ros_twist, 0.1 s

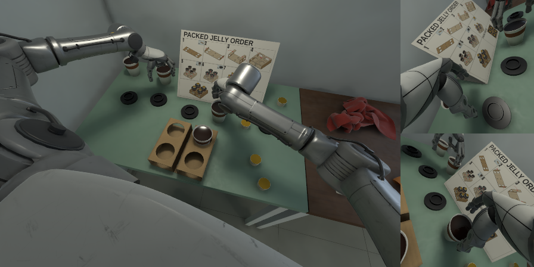R 607 205 112, 0 0 -100, 71 71 0, 88, tips 10 -1 133, 25 103 135, 7 103 135, -11 44 71. L 621 510 122, -1 0 -100, -84 54 0, 88, tips 10 1 134, 26 -103 136, 7 -103 135, -11 -43 71. Base. Head 28 57. Camera 117 37 667, 48 26 -84, 47 -88 0

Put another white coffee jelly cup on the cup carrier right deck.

right_twist: {linear: {x: 0.000, y: 0.000, z: 0.000}, angular: {x: 0.00, y: 0.00, z: 0.00}}
right_gripper: {position: 0.088}
right_thumb: {thumb_x: 0.000, thumb_y: 0.000, thumb_z: 0.000}
right_index: {index_x: 0.000, index_y: 0.000, index_z: 0.000}
right_middle: {middle_x: 0.000, middle_y: 0.000, middle_z: 0.000}
right_ring: {ring_x: 0.000, ring_y: 0.000, ring_z: 0.000}
left_twist: {linear: {x: 0.146, y: 0.127, z: 0.000}, angular: {x: -0.01, y: 0.01, z: 0.69}}
left_gripper: {position: 0.088}
left_thumb: {thumb_x: 0.000, thumb_y: 0.000, thumb_z: 0.000}
left_index: {index_x: 0.000, index_y: 0.000, index_z: 0.000}
left_middle: {middle_x: 0.000, middle_y: 0.000, middle_z: 0.000}
left_ring: {ring_x: 0.000, ring_y: 0.000, ring_z: 0.000}
cmd_vel: {linear: {x: 0.000, y: 0.000}, angular: {z: 0.00}}
head: {pan: 0.00, tilt: 0.00}
